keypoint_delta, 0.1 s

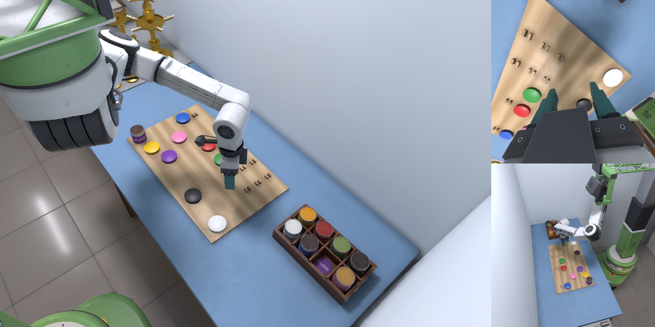R -23 820 609, 0 100 0, -7 0 -100, 64. Base. Camera 935, 2 78 63, 100 -3 0

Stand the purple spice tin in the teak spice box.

R454503532498500501498500501
